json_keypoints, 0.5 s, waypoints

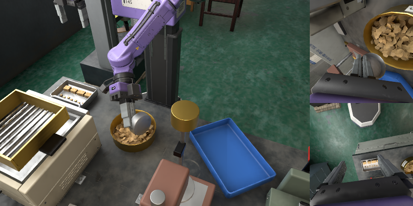R 429 -132 247, 0 0 -100, 0 100 0, 94. L 699 250 106, 68 46 -58, -74 37 -57, 7. Camera 1101 538 668, -64 -32 -70, -42 91 -3
{"right": {"points": [428.4, -132.5, 366.6, 428.6, -189.4, 246.6, 428.6, -75.4, 246.7]}, "left": {"points": [618.3, 195.8, 175.9, 689.7, 255.4, 99.0, 709.3, 245.5, 114.0]}}

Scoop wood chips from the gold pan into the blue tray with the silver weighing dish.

{"right": {"points": [428.7, -133.2, 366.4, 428.8, -190.0, 246.4, 428.8, -76.0, 246.5]}, "left": {"points": [612.1, 179.0, 126.3, 688.1, 244.1, 59.4, 702.5, 236.2, 70.9]}}
